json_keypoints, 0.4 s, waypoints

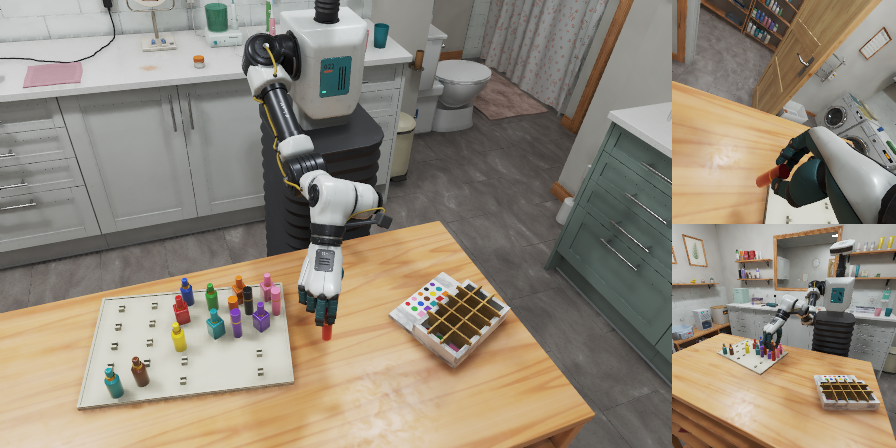R 672 -254 181, 4 -1 -100, 88 -47 4, 16, tips 15 32 125, 22 63 126, 4 63 125, -10 40 66, -22 39 59. Base. Camera 1231 -513 923, -69 32 -64, 38 92 6
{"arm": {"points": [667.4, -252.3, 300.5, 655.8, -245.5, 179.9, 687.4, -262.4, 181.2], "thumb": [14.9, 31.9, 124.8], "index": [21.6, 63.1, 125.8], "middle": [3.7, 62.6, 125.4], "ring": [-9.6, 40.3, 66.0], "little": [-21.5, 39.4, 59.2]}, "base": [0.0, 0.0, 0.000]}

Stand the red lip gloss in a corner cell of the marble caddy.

{"arm": {"points": [667.3, -250.0, 300.9, 661.8, -246.2, 180.6, 680.9, -256.4, 181.4], "thumb": [16.0, 37.7, 123.4], "index": [21.2, 58.2, 124.5], "middle": [3.7, 62.2, 125.3], "ring": [-9.7, 40.4, 65.4], "little": [-21.0, 39.3, 58.2]}, "base": [-7.2, 109.1, 0.040]}
